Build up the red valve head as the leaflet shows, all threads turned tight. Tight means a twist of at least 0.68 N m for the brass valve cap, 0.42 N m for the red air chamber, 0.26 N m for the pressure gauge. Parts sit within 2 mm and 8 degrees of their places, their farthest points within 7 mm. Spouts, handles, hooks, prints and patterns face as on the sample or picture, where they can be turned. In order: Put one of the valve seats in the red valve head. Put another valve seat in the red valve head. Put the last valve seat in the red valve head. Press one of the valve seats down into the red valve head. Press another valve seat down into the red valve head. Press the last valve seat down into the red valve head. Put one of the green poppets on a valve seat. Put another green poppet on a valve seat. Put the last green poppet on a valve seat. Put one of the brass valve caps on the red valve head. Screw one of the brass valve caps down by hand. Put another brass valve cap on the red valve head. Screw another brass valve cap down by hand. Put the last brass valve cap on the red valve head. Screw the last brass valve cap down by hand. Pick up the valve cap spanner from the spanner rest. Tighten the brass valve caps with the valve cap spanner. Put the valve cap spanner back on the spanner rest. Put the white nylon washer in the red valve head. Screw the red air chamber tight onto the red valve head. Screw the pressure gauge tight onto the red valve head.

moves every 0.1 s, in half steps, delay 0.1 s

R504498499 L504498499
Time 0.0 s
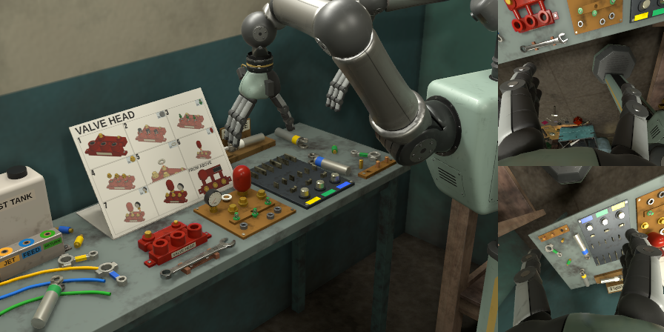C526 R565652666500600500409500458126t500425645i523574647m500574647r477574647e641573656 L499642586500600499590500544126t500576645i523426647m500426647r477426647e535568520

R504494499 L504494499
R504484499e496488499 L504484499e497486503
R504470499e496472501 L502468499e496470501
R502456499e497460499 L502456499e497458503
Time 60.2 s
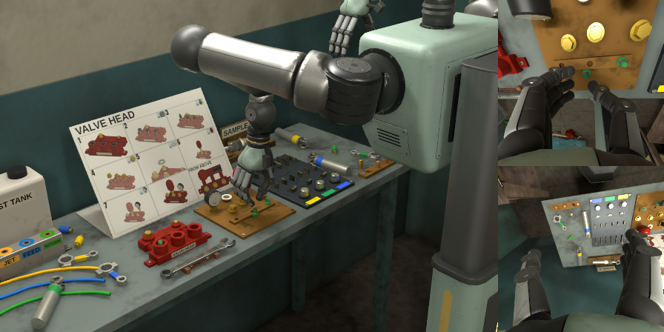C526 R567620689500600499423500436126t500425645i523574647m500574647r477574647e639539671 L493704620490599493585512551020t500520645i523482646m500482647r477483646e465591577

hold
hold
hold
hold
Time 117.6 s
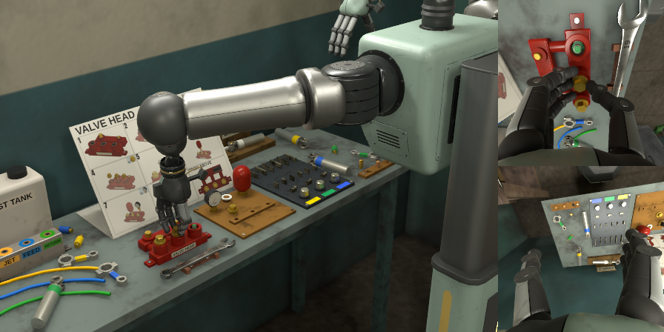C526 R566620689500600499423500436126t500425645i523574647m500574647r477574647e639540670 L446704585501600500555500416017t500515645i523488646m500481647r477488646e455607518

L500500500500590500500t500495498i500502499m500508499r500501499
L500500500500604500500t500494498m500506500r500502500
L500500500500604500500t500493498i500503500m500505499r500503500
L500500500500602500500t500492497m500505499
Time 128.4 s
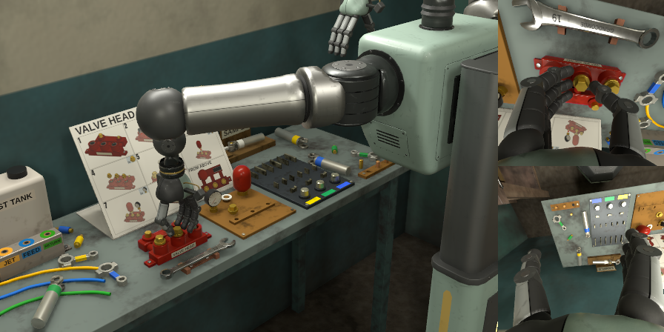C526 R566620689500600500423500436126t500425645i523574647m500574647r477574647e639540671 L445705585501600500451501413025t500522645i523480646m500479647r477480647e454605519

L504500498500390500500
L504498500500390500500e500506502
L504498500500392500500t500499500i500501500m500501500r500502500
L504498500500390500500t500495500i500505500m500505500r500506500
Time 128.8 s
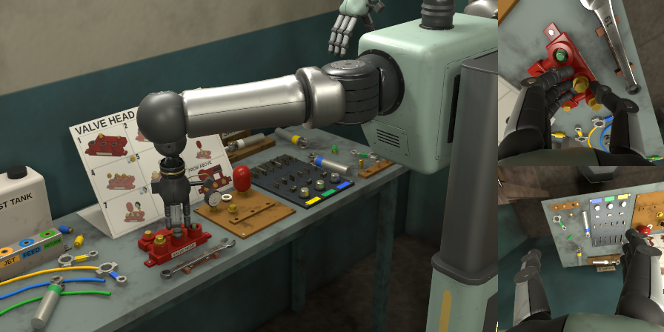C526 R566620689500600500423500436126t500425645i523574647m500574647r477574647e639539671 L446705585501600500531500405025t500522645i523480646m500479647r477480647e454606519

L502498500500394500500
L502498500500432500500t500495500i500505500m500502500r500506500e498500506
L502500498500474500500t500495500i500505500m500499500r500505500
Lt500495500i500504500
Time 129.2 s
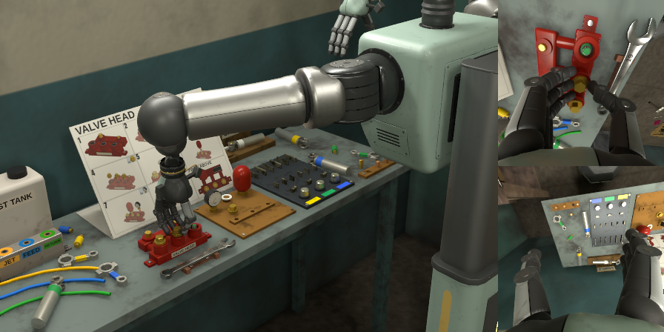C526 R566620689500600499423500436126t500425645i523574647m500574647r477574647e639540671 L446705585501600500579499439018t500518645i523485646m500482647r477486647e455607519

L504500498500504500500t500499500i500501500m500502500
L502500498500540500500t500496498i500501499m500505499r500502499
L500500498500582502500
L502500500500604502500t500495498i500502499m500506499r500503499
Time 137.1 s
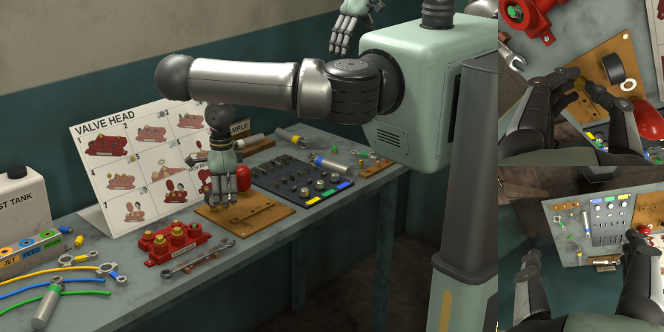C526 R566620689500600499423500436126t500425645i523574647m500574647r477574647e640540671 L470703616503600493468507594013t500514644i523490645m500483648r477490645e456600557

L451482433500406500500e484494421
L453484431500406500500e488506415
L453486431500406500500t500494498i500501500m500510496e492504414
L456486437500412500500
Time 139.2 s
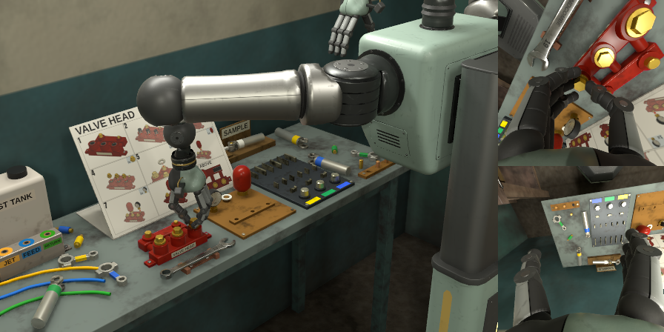C526 R566620689500600499423500436126t500425645i523574647m500574647r477574647e639540671 L454704594507600498405508530013t500514644i523492645m500483647r477491645e453602531

L504502502500602500500e500486528
L504502502500608500500t500490496i500501499r500502499
L504502502500608500500
L506502500500608500500
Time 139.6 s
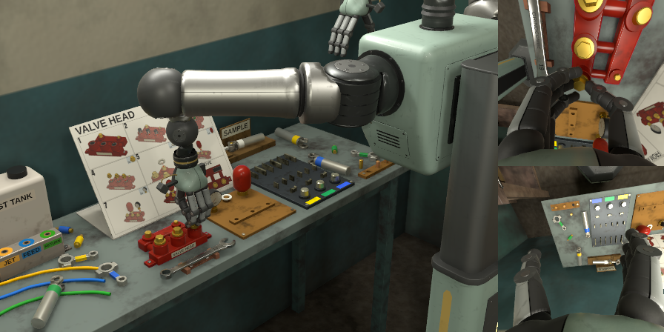C526 R566620689500600499423500436126t500425645i523574647m500574647r477574647e639540670 L454704595504600494453507588013t500514644i523493644m500483647r477493644e453599535

L506502500500606502500e501488518
L504502498500606502500
L504502498500608500500
L504502498500598500500t500493498m500510497e500486504
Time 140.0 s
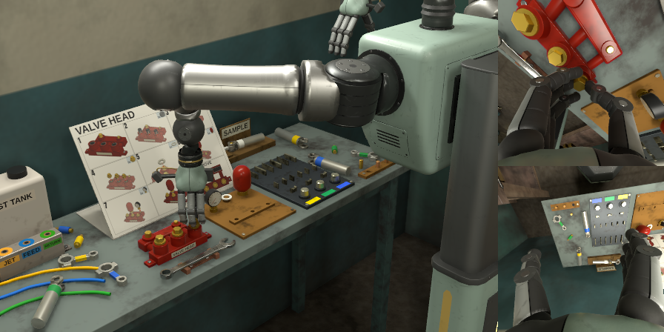C526 R566620689500600499423500436126t500425645i523574647m500574647r477574647e639540671 L455704595499600493519507598013t500514644i523493644m500483647r477493644e453596537

L502502498500564500500t500498499m500503499
L502500498t500501500m500499500
Li500499500r500499500
Lt500501500i500498500m500499500r500498500
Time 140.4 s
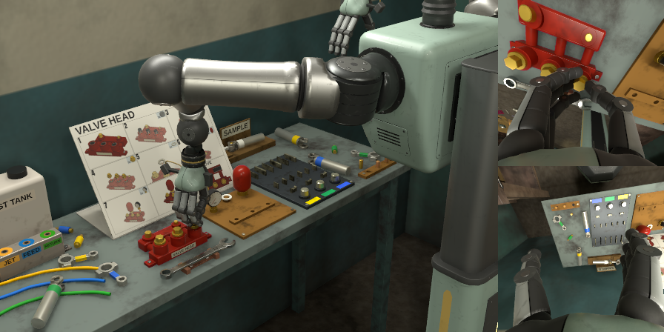C526 R566620689500600499423500436126t500425645i523574647m500574647r477574647e639539671 L455704595497600494554507584015t500515644i523493644m500482647r477493644e453595537

Lt500501500
Lt500503500i500496500m500497500r500496500
Lt500507500i500492501m500495499r500492501
L500500498500482500500t500508500i500491502m500496499r500491502
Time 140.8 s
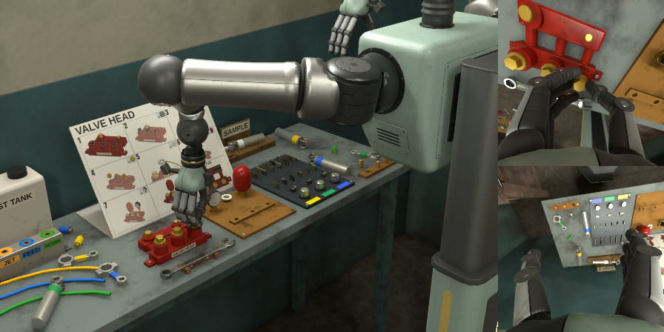C526 R566620689500600499423500436126t500425645i523574647m500574647r477574647e639539671 L455704595497600494552507585022t500519644i523488644m500478647r477487644e453595537

L500498498502442500500t500507500i500492502m500499499r500492502
L500498500502408500500t500503500i500494501m500502500r500494501
L500498500502396500500t500500501i500496501r500496501
L500498498502396500500e500508494
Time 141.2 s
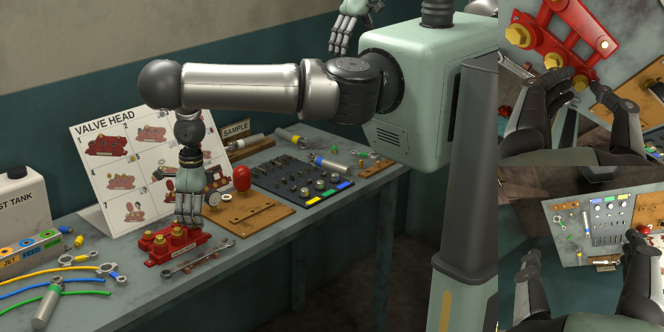C526 R566620689500600499423500436126t500425645i523574647m500574647r477574647e639539671 L455704595501600494499506600026t500523645i523481646m500479646r477481646e453598536

L500498498502398500500t500499500
L500496498502396502500
L500498496502396502500
L502498498502398502500
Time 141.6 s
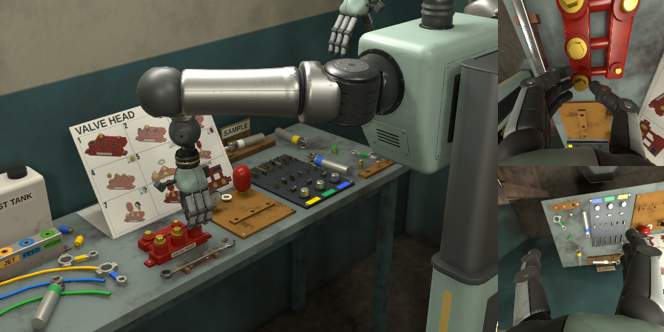C526 R566620689500600499423500436126t500425645i523574647m500574647r477574647e639540671 L454704594504600497429505570025t500522645i523480646m500479646r477480646e453600532

L502498498502398502500e499508486
L502498498502396502500
L502498496500396502500
L502498496500396500500
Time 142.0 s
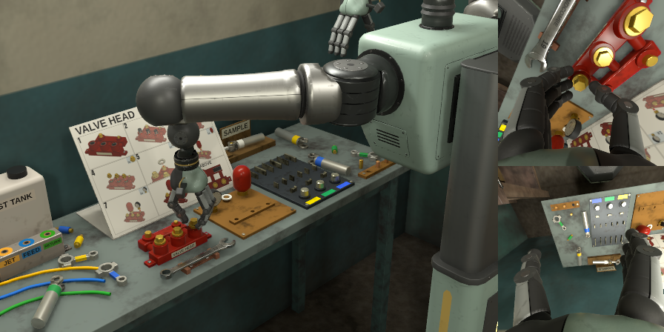C526 R566620689500600499423500436126t500425645i523574647m500574647r477574647e639540671 L454704594504600500400504501025t500522645i523480646m500479646r477480646e453602528

L504498498500396500500e500508494
L504498498500396502500
L504496498498396502500
L504498498498396500500
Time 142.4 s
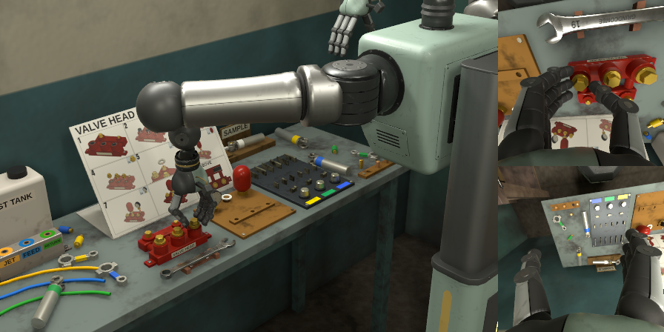C526 R566620689500600499423500436126t500425645i523574647m500574647r477574647e639540671 L454704594502600501435502424025t500522645i523480646m500479646r477480646e453604526

L504498500500398500500e498504506
L504498500498396502500
L504498500498394502500
L504498500498396500500t500497500i500503500m500503500r500503500
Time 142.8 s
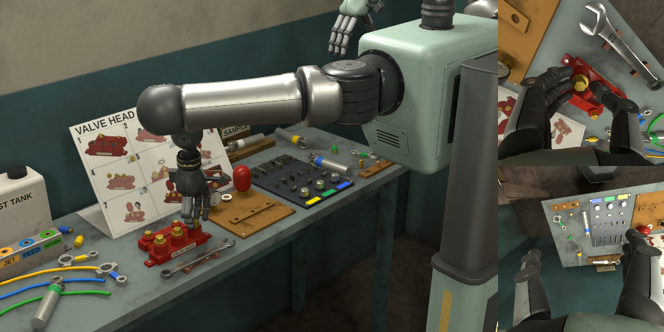C526 R566620689500600499423500436126t500425645i523574647m500574647r477574647e639540671 L455704594500600501506501400024t500522645i523480646m500480646r477480646e453606526

L504498500500396500500t500496500i500504500m500506500r500505500
L504498500500416500500t500496500i500505500m500505500e500504504
L502498500500456500500t500496500i500505500m500505500r500505500
Lt500496500i500505500m500499500r500505500
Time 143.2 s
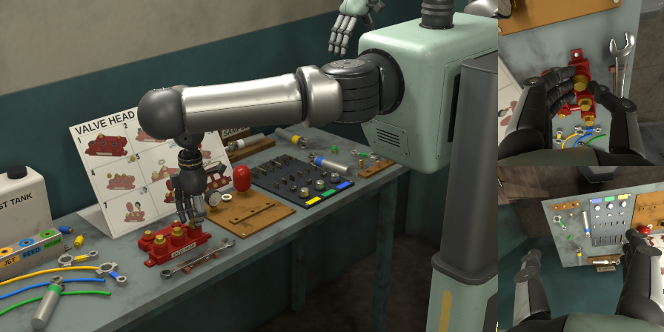C526 R566620689500600500423500436126t500425645i523574647m500574647r477574647e639539671 L455704594500600500552500415017t500518645i523485646m500483647r477485646e453607527

Lt500496500i500504500m500499500
L502498498500520500500t500501500i500499500m500501500r500499500
L502498498500562500500t500496498i500501499m500505499r500501499
L500498498500594500500t500492496i500503498m500507498r500503498
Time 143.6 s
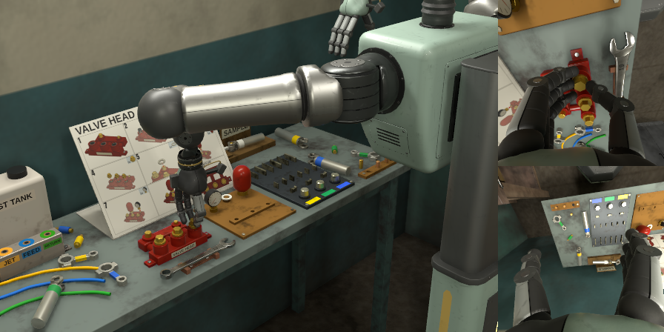C526 R566620689500600499423500436126t500425645i523574647m500574647r477574647e639539671 L455704594501600500525500403016t500516644i523487646m500483647r477487646e453607526

L500500498500606500500t500488495i500506498m500509497r500506498e498486506
L500498500500606500500t500489496
L500498500498608500500
L500498502500608500500m500510497
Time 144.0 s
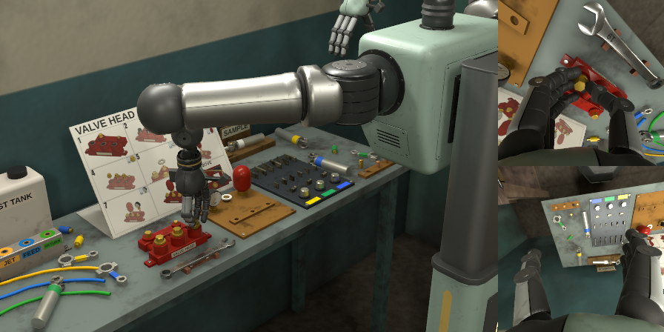C526 R566620689500600499423500436126t500425645i523574647m500574647r477574647e639540671 L454704594501600500448501415014t500515644i523492644m500483647r477492644e453605527

L502498502500608502500
L502498502500606502500e499492510
L502498502500608500500
L502498502500606500500
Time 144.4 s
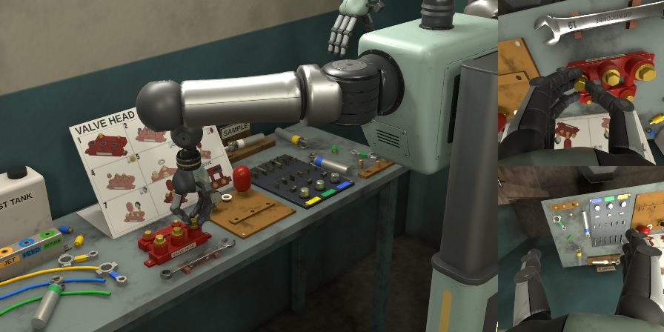C526 R566620689500600499423500436126t500425645i523574647m500574647r477574647e639540671 L454704594501600500405501468014t500515644i523493644m500483647r477493644e453603528

L504498502500606502500e499488510
L504498502500606502500
L504498502500608502500
L504498502500608500500
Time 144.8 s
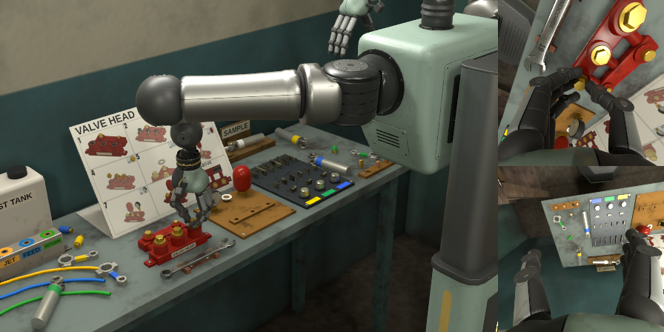C526 R566620689500600499423500436126t500425645i523574647m500574647r477574647e639540671 L454704594501600500411501546014t500515644i523493644m500483647r477493644e453601529

L504498500500606500500e501488512
L504498500500606502500
L506498500500606502500
L504498500500608500500
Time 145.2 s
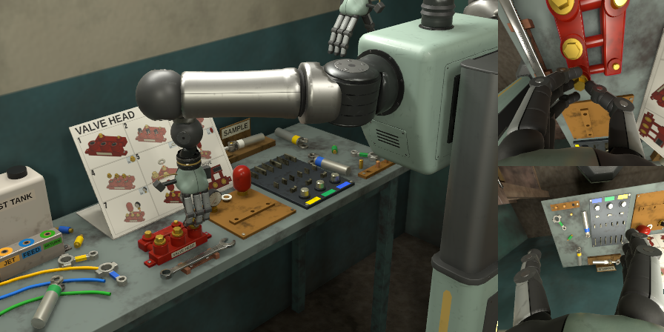C526 R566620689500600499423500436126t500425645i523574647m500574647r477574647e639540671 L454704595501600500470500595014t500514644i523493644m500483647r477493644e453599530

L504498498500608500500e501486512
L504498498500608500500
L504498498500608500500
L504498496500608500500
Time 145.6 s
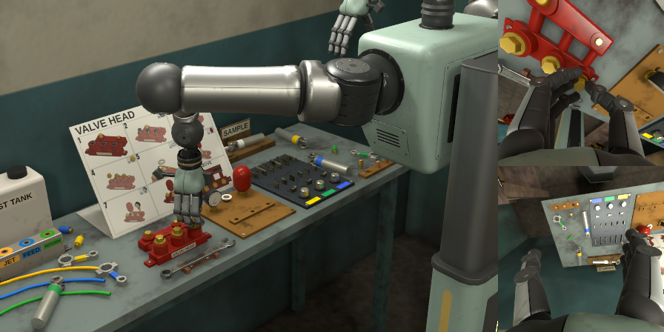C526 R566620689500600499423500436126t500425645i523574647m500574647r477574647e639540671 L455704595501600500547500588014t500514644i523493644m500483647r477493644e453596531

L504498496500608500500e500504502
L502498496500588500500t500494498m500506498
L502498496500546500500t500499500m500501500
L502496498t500501500i500499500m500499500r500499500
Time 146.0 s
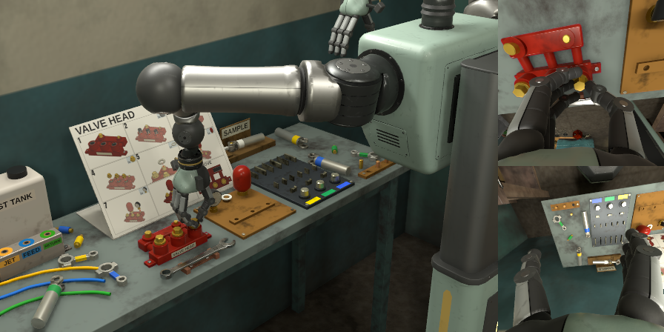C526 R566620689500600499423500436126t500425645i523574647m500574647r477574647e639540671 L455704594501600500589500546015t500515645i523493644m500482647r477493644e453596531

Lm500499500
Lt500501499i500498500m500499499r500498500
L500498498i500498500m500499499r500498500
Lt500504499i500495500m500496500r500495500
L502498498500496500500t500506500i500491501r500491501
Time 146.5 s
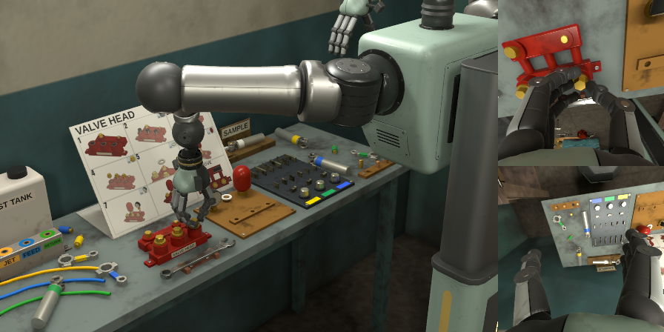C526 R566620689500600499423500436126t500425645i523574647m500574647r477574647e639540671 L455704594501600500589500546019t500518644i523490644m500480647r477490644e453596531

L502498500500462500500t500507501i500491502m500498501r500491502
L502498500502420500500t500503501i500493502m500501500r500493502
L502498500502400500500i500496501r500496501
L504500500500398500500
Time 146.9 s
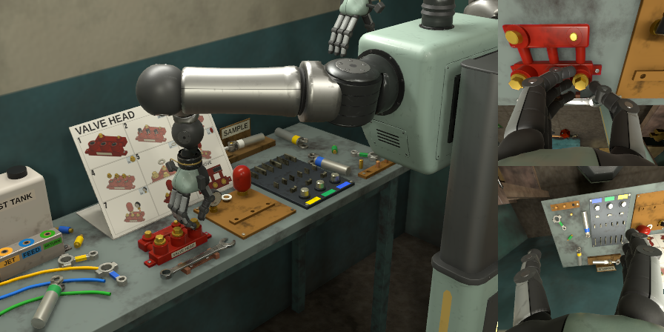C526 R566620689500600499423500436126t500425645i523574647m500574647r477574647e639540671 L455704594501600500565499576026t500523645i523482646m500478647r477482646e453598529

L502498500500396500500r500498500e500508504
L502498500500396500500i500499500
L500498500500394500500
L502500500500396500500
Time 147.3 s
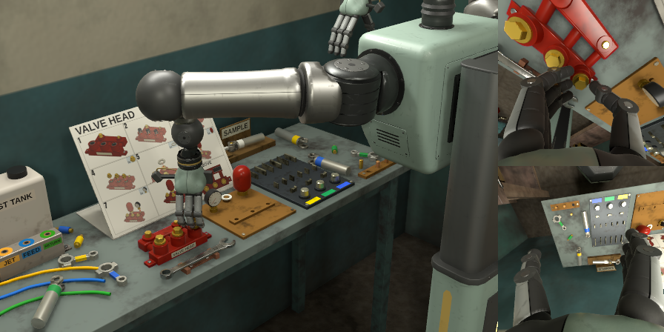C526 R566620689500600499423500436126t500425645i523574647m500574647r477574647e639540671 L455704594501600500493500600025t500522645i523480646m500479647r477480646e453601529

Re494500500 L502498498500396500500e500506504
L502498498500396500500
L502498500500396502500
L502500498500398500500
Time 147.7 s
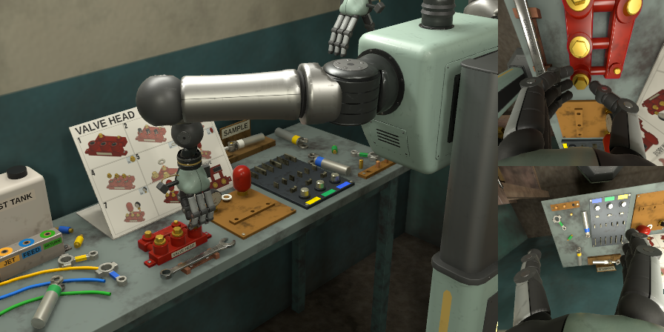C526 R566620689500600499423500436126t500425645i523574647m500574647r477574647e639539671 L455704594501600500425500566025t500522645i523480646m500479647r477480646e453603528

L502498498500396500500
L502498498500396500500e498504506
L502500500500398500500
L502498500500398500500
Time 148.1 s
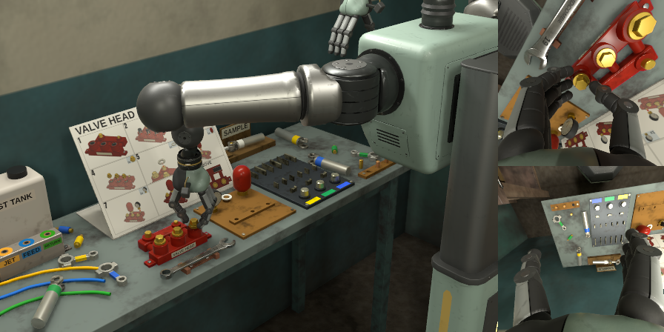C526 R566620689500600499423500436126t500425645i523574647m500574647r477574647e639539671 L455704594501600500400501494025t500522645i523480646m500479647r477480646e453604528

L502498498500394500500
L502498498500394500500
L504500498500396500500e500506502
L504498498500396500500
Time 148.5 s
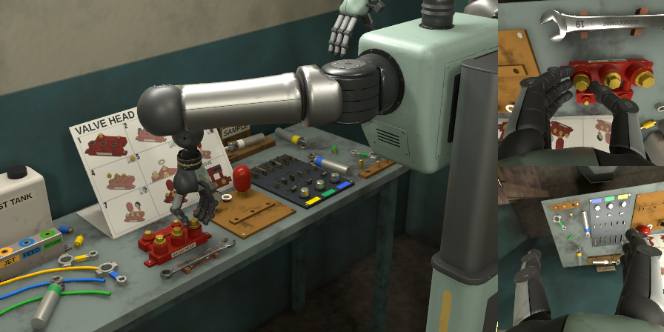C526 R566620689500600499423500436126t500425645i523574647m500574647r477574647e639539671 L455704594501600500441500419025t500522645i523480646m500479647r477480646e453606527

L504498500500396500500
L502498500500394500500
L502498500500396500500e500504502
L504500498500396500500e498492506
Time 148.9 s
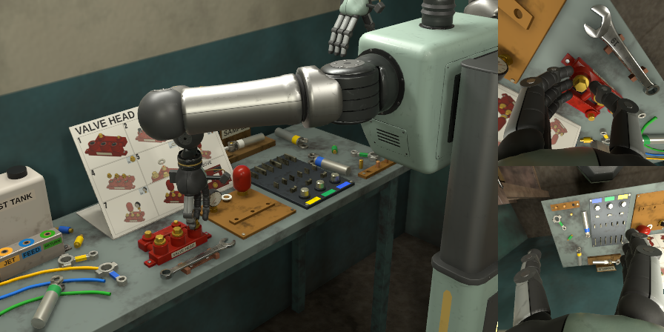C526 R566620689500600499423500436126t500425645i523574647m500574647r477574647e639539671 L455704594501600500505500400025t500522645i523480646m500479647r477480646e453608527

L504498500500396502500
L502498500500396502500t500499500m500502500e500500502
L502498500500398500500t500495500i500504500m500506500r500504500
L502498500500400500500r500507500
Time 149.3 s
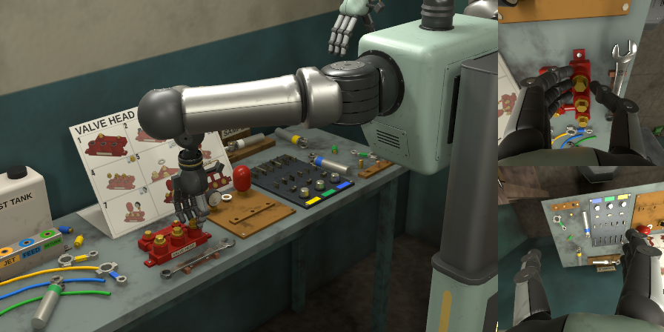C526 R566620689500600500423500436126t500425645i523574647m500574647r477574647e639539671 L455704594501600500580499440022t500521645i523480646m500481647r477480646e453607527

L504500500500436500500t500495500i500504500m500506499r500506500
L504498498500476500500t500495500i500504500m500501499r500504500
L504500496500496500500t500495500i500504500r500504500
L504500496500504500500i500504500
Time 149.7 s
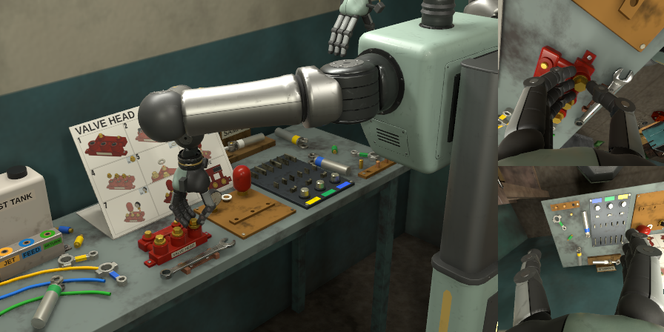C526 R566620689500600499423500436126t500425645i523574647m500574647r477574647e639539671 L455704594501600500594499465016t500516645i523485646m500482647r477486646e454609527

L502498498500540500500t500499499i500499500m500502499r500499500e499494508
L500498498500580500500t500495497i500501499m500506498r500501499
L500498500500600500500t500491496i500503499m500509498r500503499
L500500500500602500500t500489495i500505498r500505498e499490508
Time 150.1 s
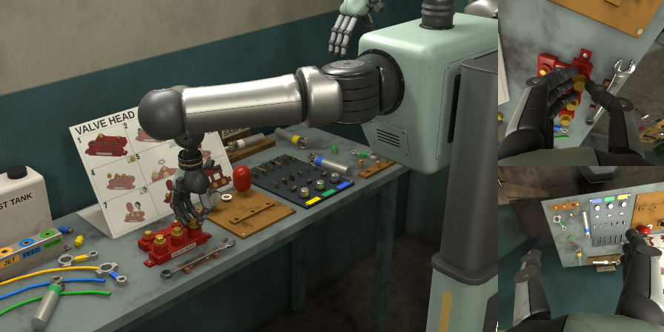C526 R566620689500600499423500436126t500425645i523574647m500574647r477574647e639540671 L455704594501600500566499425015t500515644i523487646m500482646r477488646e453607527

L500498500500602500500m500509498
L500498500500604500500t500489496
L500500500500604500500
L500498500500606500500e499488508
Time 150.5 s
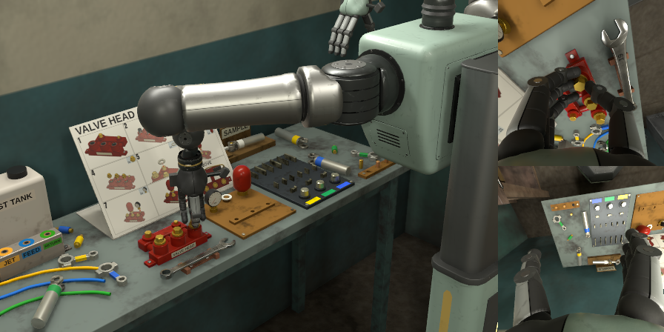C526 R566620689500600499423500436126t500425645i523574647m500574647r477574647e639540671 L455704594501600500505500400014t500514644i523491644m500482647r477492644e453606527

L500498502500604500500m500509497
L500500504500602500500
L502500504500604500500
L502498504500604502500e499486512
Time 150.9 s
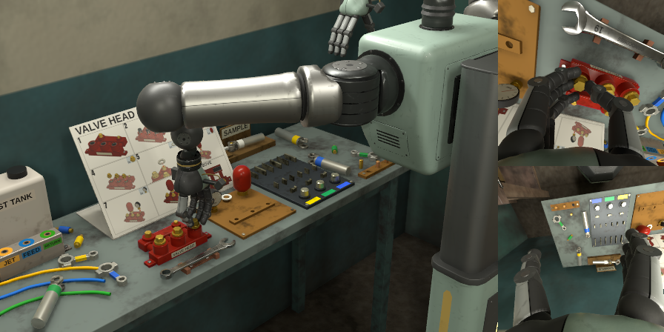C526 R566620689500600499423500436126t500425645i523574647m500574647r477574647e639540670 L454704594501600500433501426014t500514644i523491644m500482646r477492644e453604527

L502498504500604502500
L504498504500604500500
L504498504500604500500
L504498504500606500500
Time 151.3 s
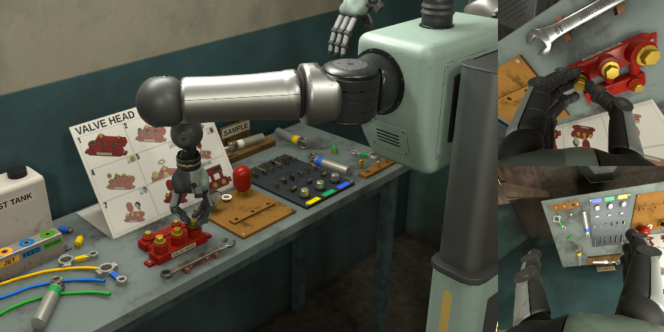C526 R566620689500600499423500436126t500425645i523574647m500574647r477574647e639539671 L454704594501600500400501494014t500514644i523491644m500482646r477492644e453602529

L504498502500604500500e499486510
L506498502500604500500
L506498502500604502500
L506498502500606502500
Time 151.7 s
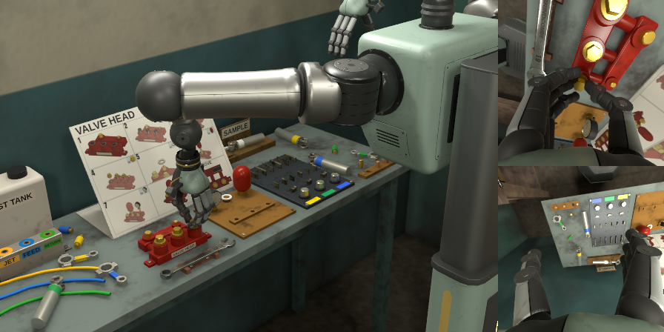C526 R566620689500600499423500436126t500425645i523574647m500574647r477574647e639540671 L454704594501600500425501566014t500514644i523491644m500482646r477492644e453599530

L506498500500604500500
L506498500500604500500e501490512
L506498498500604500500
L506498498500606500500
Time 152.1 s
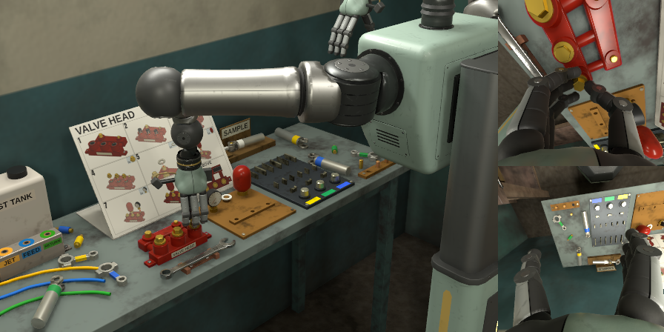C526 R566620689500600499423500436126t500425645i523574647m500574647r477574647e639540671 L454704595501600500493500600014t500514644i523491644m500482647r477492644e453597531

L506498498500604500500
L504498496500604500500
L504498496500602500500
L504498496500600500500
